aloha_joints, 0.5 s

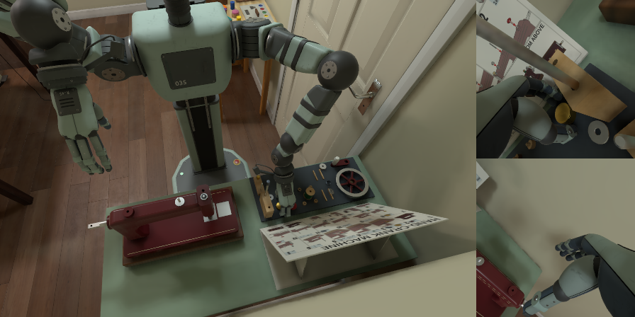R joints 161 38 65 111 78 -24 -21, 437 -185 478, 0 0 -100, 100 0 0, 81, tips 13 -10 103, 18 89 104, 3 90 105, -11 90 102. L joints 108 27 20 113 14 40 -24, 477 216 25, 1 1 -100, -100 1 -1, 43, tips 12 -12 104, 19 -67 105, 5 -68 105, -8 -34 56. Torso joints 781. Base. Camera 750 -7 849, -52 13 -85, 24 97 0
[1.882, 0.474, 0.352, 1.970, 0.238, 0.697, -0.418, 0.53, 0.012, -0.012, 0.104, 0.019, -0.067, 0.105, 0.005, -0.068, 0.105, -0.008, -0.034, 0.056, 2.816, 0.663, 1.129, 1.931, 1.357, -0.413, -0.362, 1.00, 0.013, -0.010, 0.103, 0.018, 0.089, 0.104, 0.003, 0.090, 0.105, -0.011, 0.090, 0.102, 0.781, 0.000, 0.000, 0.000]

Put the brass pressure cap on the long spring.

[1.882, 0.473, 0.353, 1.967, 0.238, 0.695, -0.417, 0.43, 0.012, -0.017, 0.104, 0.019, -0.062, 0.105, 0.005, -0.063, 0.105, -0.008, -0.034, 0.056, 2.816, 0.663, 1.129, 1.931, 1.357, -0.413, -0.362, 1.00, 0.013, -0.010, 0.103, 0.018, 0.089, 0.104, 0.003, 0.090, 0.105, -0.011, 0.090, 0.102, 0.781, 0.000, 0.000, 0.000]
